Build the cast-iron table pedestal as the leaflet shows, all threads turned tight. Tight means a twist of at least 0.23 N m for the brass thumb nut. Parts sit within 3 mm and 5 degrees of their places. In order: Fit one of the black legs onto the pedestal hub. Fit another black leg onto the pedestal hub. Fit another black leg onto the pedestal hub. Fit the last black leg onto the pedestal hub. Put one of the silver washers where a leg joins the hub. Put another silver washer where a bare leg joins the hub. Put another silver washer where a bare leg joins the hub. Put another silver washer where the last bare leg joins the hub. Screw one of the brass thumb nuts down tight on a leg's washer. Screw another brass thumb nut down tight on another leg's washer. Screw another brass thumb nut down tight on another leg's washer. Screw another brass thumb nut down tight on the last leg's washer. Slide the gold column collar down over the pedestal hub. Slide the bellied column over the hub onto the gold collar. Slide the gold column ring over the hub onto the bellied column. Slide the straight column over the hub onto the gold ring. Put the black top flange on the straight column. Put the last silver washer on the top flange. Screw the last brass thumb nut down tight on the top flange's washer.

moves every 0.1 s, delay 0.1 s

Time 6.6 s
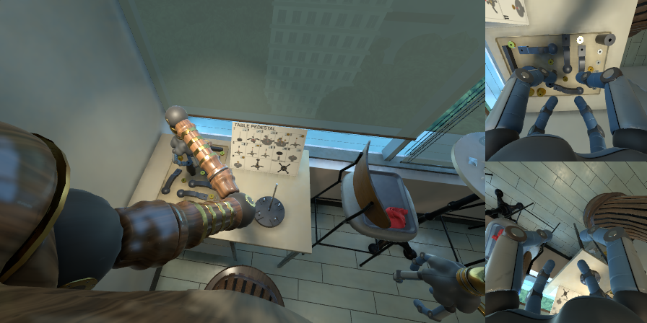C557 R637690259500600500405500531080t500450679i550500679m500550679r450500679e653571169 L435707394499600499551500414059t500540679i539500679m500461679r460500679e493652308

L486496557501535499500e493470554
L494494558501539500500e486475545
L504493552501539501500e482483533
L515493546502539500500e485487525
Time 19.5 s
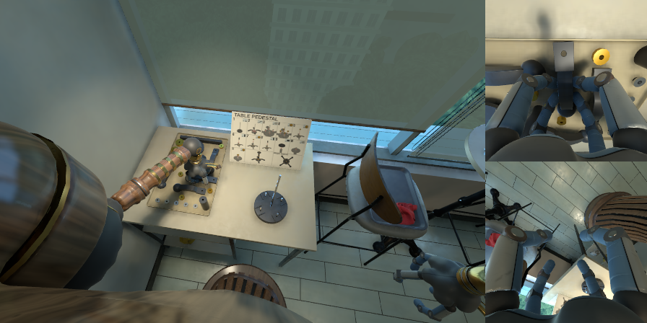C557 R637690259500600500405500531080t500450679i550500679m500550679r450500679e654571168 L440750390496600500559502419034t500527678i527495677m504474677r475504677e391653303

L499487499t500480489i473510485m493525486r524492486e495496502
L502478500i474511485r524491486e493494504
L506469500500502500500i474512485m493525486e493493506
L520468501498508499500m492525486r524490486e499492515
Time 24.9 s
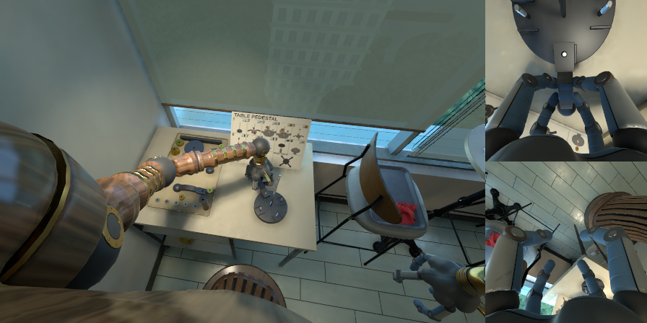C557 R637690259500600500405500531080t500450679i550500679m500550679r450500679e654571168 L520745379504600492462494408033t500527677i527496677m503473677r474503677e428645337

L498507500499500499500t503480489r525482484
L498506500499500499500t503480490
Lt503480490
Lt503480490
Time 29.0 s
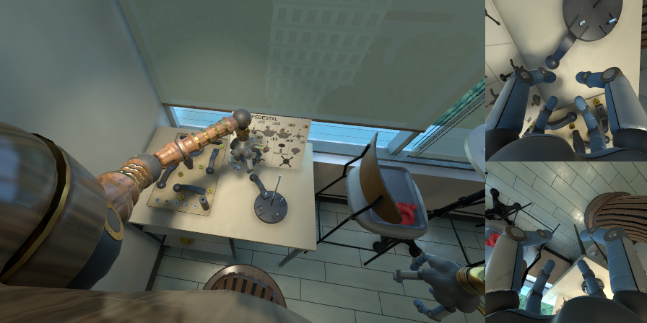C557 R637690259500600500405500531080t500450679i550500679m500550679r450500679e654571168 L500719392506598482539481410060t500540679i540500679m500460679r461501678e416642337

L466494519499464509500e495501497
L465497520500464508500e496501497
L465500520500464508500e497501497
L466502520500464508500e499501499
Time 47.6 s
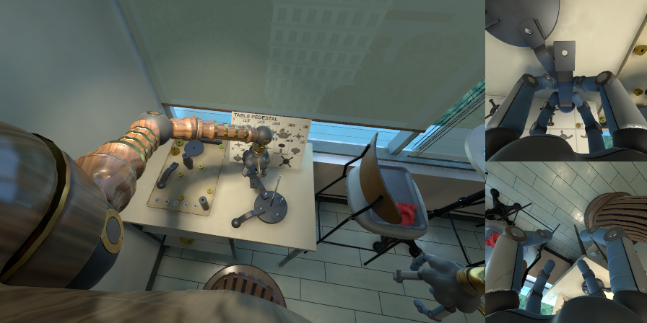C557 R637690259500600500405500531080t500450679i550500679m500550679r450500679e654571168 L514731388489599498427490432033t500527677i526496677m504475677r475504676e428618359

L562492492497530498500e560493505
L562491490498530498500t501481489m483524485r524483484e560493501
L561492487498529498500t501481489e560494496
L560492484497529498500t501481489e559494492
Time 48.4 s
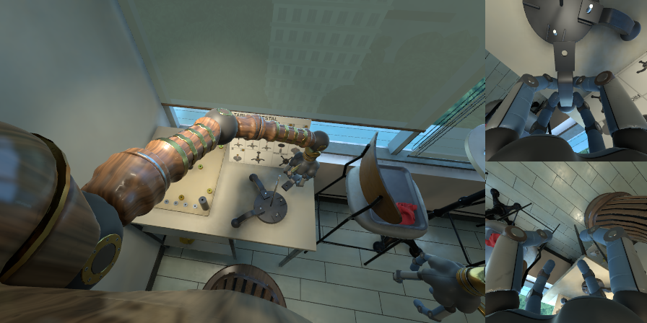C557 R636690259500600500405500531080t500450679i550500679m500550679r450500679e653571168 L568727375491599496402491516033t500527677i526495677m504474677r475503676e479613357

L511512475499515498500t502481490i476520485e514508488
L492516481500509498500t502481490e497510496
L482515487t502481490e489510501
L484509493t502481489e491507501
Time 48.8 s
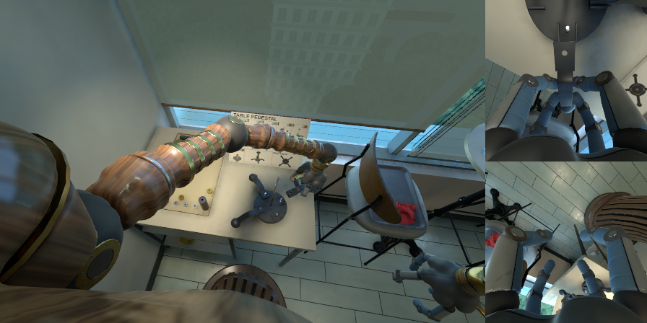C557 R636690259500600500405500531080t500450679i550500679m500550679r450500679e652571168 L572734366491600496407493537033t500527677i526495677m504474677r475503676e486615352

L492502497t502481489e498503500
Lt502481489
Lt502481489
Lt502481489
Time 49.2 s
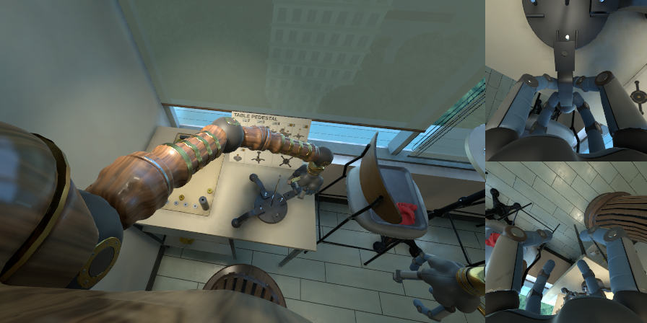C557 R637690259500600500405500531080t500450679i550500679m500550679r450500679e653571168 L570736364492600496407494536033t500527677i526495677m504474677r475503676e484617352

Lt502481489
L497497500t502481489
L496496500t502481490
L496496500t502481490
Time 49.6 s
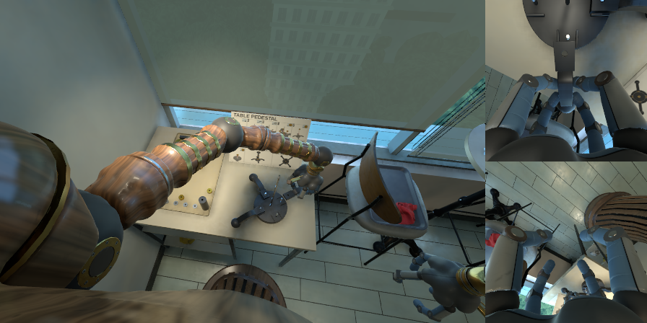C557 R636690259500600500405500531080t500450679i550500679m500550679r450500679e653571168 L570736365492600496407494536033t500527677i526495677m504474677r475503676e483617353

Lt502481489
L499497499t502481489
Lt502480489
L498497498t502480489
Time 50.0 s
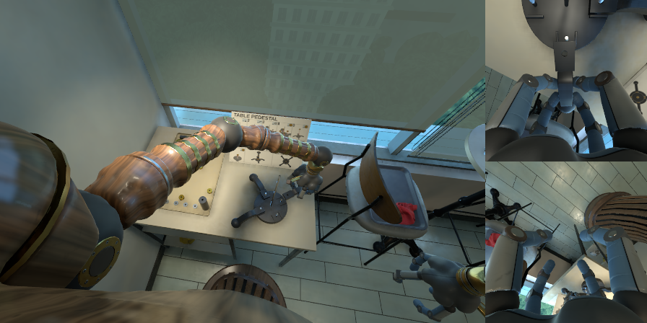C557 R636690259500600500405500531080t500450679i550500679m500550679r450500679e653571168 L569736365492600496407494536033t500527677i526495677m504474677r475503676e483617353

L491499496500501499500t502481489
L485501494500502499500t502481489i475520484
L485502494t502480489
L488502496501501499500t502480489
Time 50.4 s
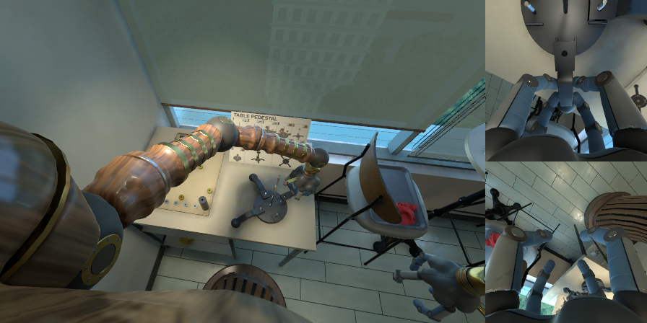C557 R636690259500600500405500531080t500450679i550500679m500550679r450500679e653571168 L565737363492600497408494538033t500527677i526495677m504474677r475503676e479618354

L493502497t502480489
L498500499t502480489
L500499499t502480489
Lt502480489
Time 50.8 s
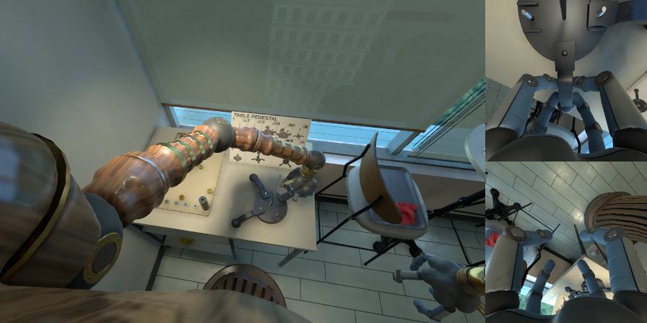C557 R637690259500600500405500531080t500450679i550500679m500550679r450500679e653571168 L564739362493600497408495538033t500527677i526495677m504474677r475503676e477619354

L499498499t502480489
L499498500t502480489
L499498501t502480489
L498498501t502480489
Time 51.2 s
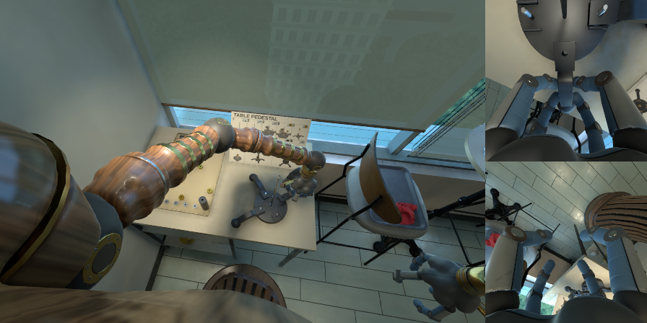C557 R636690259500600500405500531080t500450679i550500679m500550679r450500679e653571168 L564739362493600497408494538033t500527677i526495677m504474677r475503676e477619354

Lt502480489
L498498499t502480489
L498498498t502480489
L498498498t502480489
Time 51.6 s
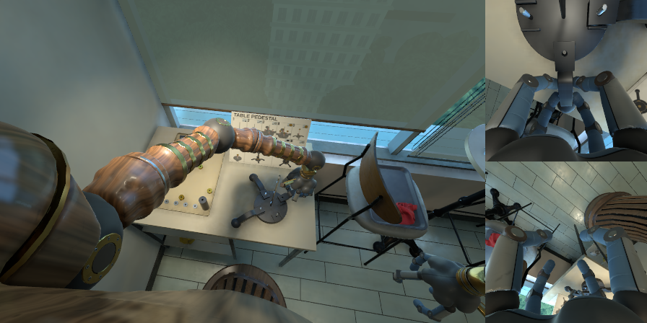C557 R636690259500600500405500531080t500450679i550500679m500550679r450500679e653571168 L564740363493600497408494538033t500527677i526495677m504474677r475503676e477619354

L499498498t502480489
Lt502480489
L499499499t502480489
L499501500t503480489
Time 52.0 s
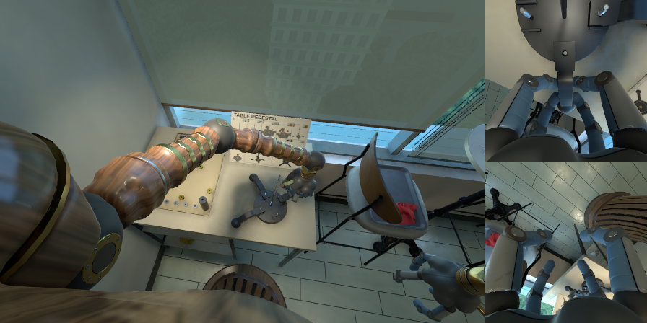C557 R636690259500600500405500531080t500450679i550500679m500550679r450500679e653571168 L564740362493600497408494538033t500527677i526495677m504474677r475503676e477620354

Lt503480489
Lt503480489
Lt503480489
Lt503480489
Lt503480489
L498497499501500498500t503480489
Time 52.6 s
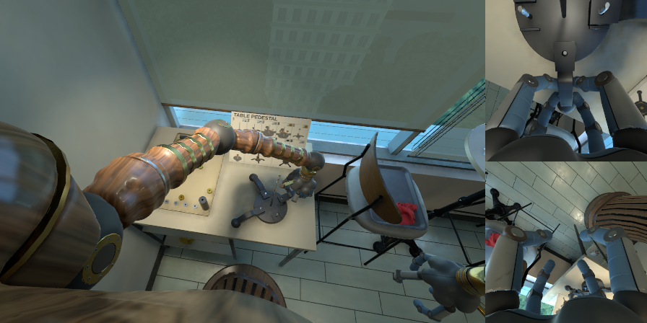C557 R636690259500600500405500531080t500450679i550500679m500550679r450500679e653571168 L564741362493600497408494538033t500527677i526495677m504474677r475503676e477620353

L497498499501500497500t503480489
L497502499t503480489
L498506499501500498500t503480489e505502498
L499509499t503480489
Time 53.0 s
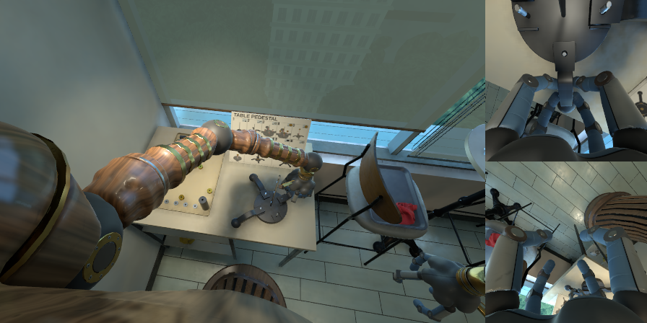C557 R636690259500600500405500531080t500450679i550500679m500550679r450500679e653571168 L563743363495600498408497538033t500527677i526495677m504474677r475503676e475621353

L499509499500500500500t503480488
L499507499499500502500t503480489
L499503500499500502500t503480488
L499500499t503480489
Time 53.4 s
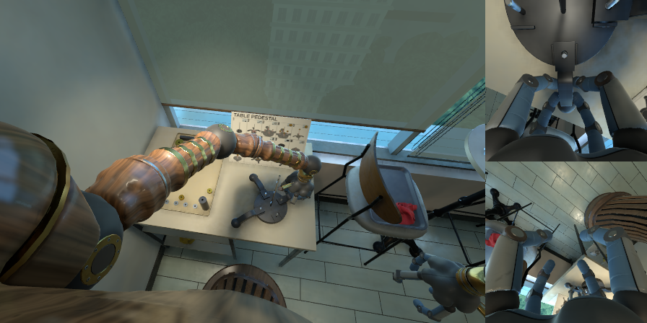C557 R636690259500600500405500531080t500450679i550500679m500550679r450500679e653571168 L563748363494600497408495538033t500527677i526495677m504474677r475503676e478623351

L499498499500500500500t503480489
Lt503480489
Lt503480489r524481485
Lt503480489
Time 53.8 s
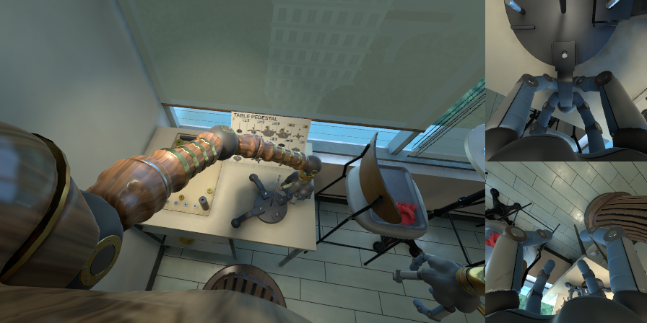C557 R636690259500600500405500531080t500450679i550500679m500550679r450500679e653571168 L563748362493600497408495538033t500527677i526495677m504474677r475503676e480623350

Lt503480489
L499499500500500500500t502489495i486510493m491514493r513492493
Lt500499500i499500500m500501500r501500500
Lt500501500i501500500m500499500r499500500
Lt500501500i501501500m499498500r498499500
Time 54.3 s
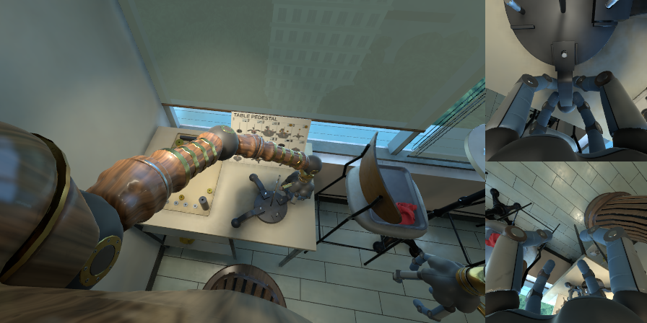C557 R636690259500600500405500531080t500450679i550500679m500550679r450500679e653571169 L564748363493600497408495538036t500528678i527494678m505473677r474505677e480623350

L498500499t500502499i501501499r498498499
Lt500502500i502501500m498497500r497498500
Lt500510500i510504500m497490500r489497501
Lt500512501i513505501m495487501r487496502
Lt500507501i510505502m497491502
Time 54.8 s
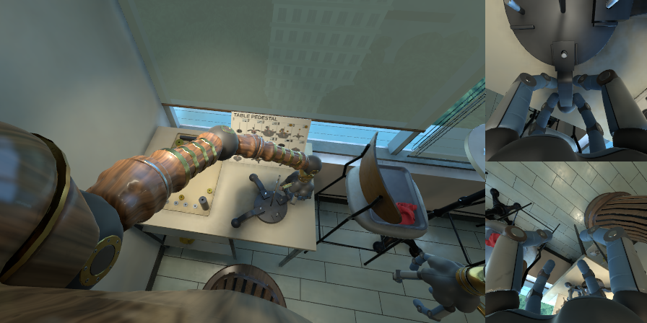C557 R636690259500600500405500531080t500450679i550500679m500550679r450500679e653571168 L563748363493600497408495538045t500533678i531495677m504469677r469503677e480623350

Li504502501r496499501
L499491500i500501501m500500501
L499477500
L500461505e493480516
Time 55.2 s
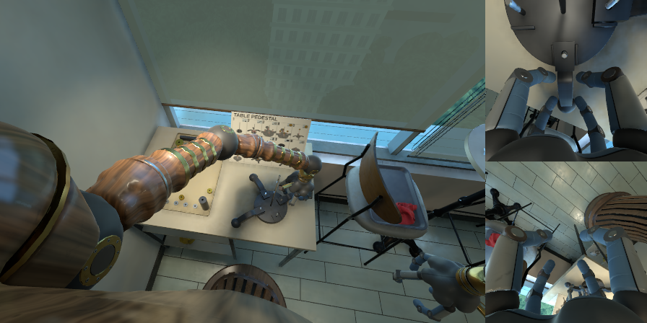C557 R636690259500600500405500531080t500450679i550500679m500550679r450500679e653571169 L563747363493600497408495538061t500540679i540499679m501460679r460500678e479623351

L500449513e494473520
L497443521500497501500e491471520
L493442524500493501500e487472519
L485444526500487501500e479473518
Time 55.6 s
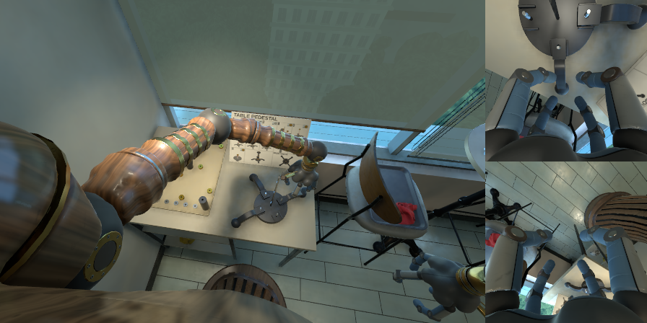C557 R636690259500600500405500531080t500450679i550500679m500550679r450500679e653571168 L563726368493600498407494536060t500540679i540500679m501460679r460500678e474612359

L473448527500480501500e471475518
L461456526500474501500e462480516
L451467523500468501500e453489511
L444478519501464501500e448496506
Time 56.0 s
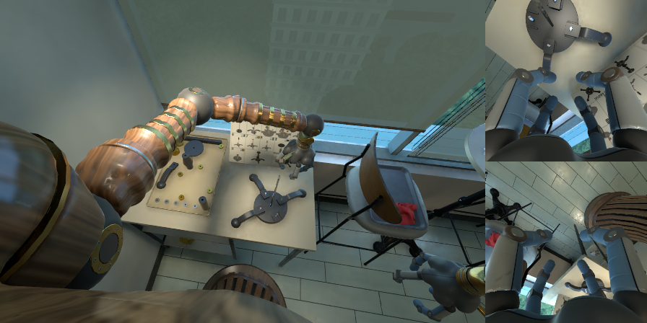C557 R636690259500600500405500531080t500450679i550500679m500550679r450500679e653571168 L553704380493600497401494509060t500540679i540500679m501460679r460500678e459601368

L441487516501462502500e448501501
L441494513501462502500e450504497
L441498511501462503500e451505494
L441500510501462503500e452508490
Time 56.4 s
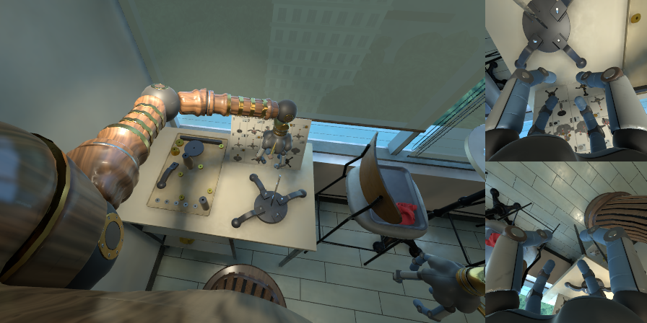C557 R637690259500600500405500531080t500450679i550500679m500550679r450500679e654571168 L529698387494600496412493454060t500540679i540500679m501461679r460500678e434601368

L442500511501462502500e453508487
L441499511501462502500e454506485
L441499511501463503500e457506484
L441500510501463503500e459506482
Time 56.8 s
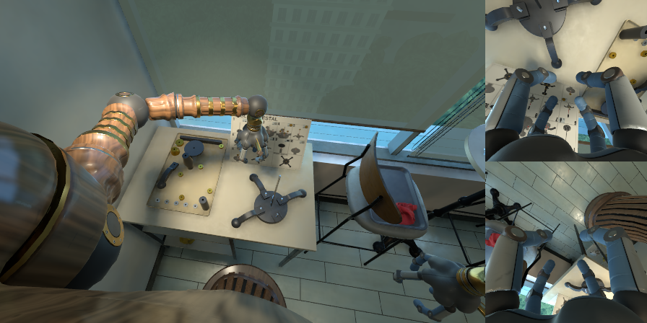C557 R637690259500600500405500531080t500450679i550500679m500550679r450500679e654571168 L503698392494600494452492412060t500540679i540500679m501461679r460500678e411604363

L441500510501463503500e461506480
L441500511501463503500e464506478
L442500511501462503500e466506477
L442501510501462504500e469506477
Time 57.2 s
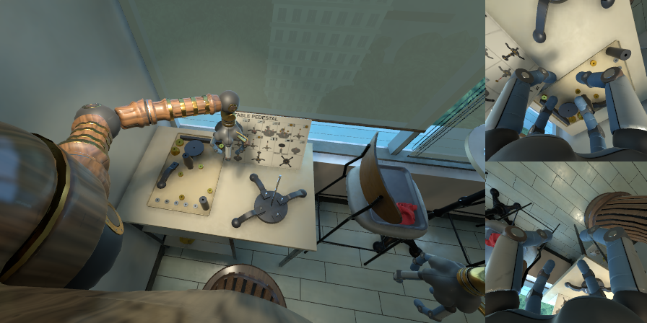C557 R637690259500600500405500531080t500450679i550500679m500550679r450500679e654571168 L478698397494600492508493401060t500540679i540500679m501461679r460500678e393607353

L441504508501463504500e471507476
L441506507501463504500e473508474
L440509506501463504500e476509474
L440513503501463504500e478511473
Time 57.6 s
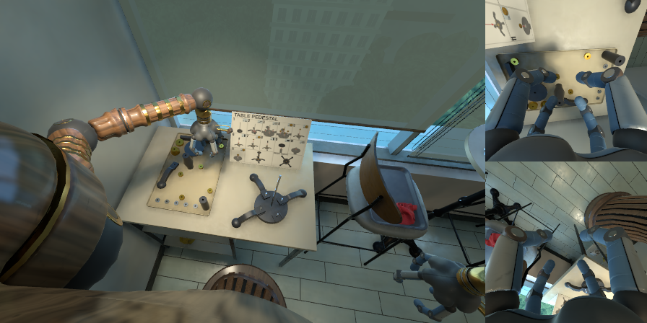C557 R637690259500600500405500531080t500450679i550500679m500550679r450500679e654571168 L453700402495599490562496422060t500540679i540500679m501461679r460500678e379610341

L440517500502463504500e480513471
L441521498502464505500e484514471
L442525495501465504500e488516472
L444530492501466504500e490517472
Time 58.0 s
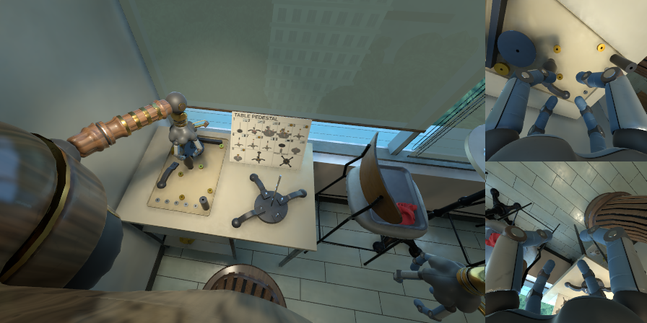C557 R637690259500600500405500531080t500450679i550500679m500550679r450500679e654571168 L426707403495599489595501468060t500540679i540500679m501461679r460500678e370616328

L446532490501468505500e493518473
L450534490501470505500e497518476
L454536491502473504500e500517480
L465535493501479503500e505515487
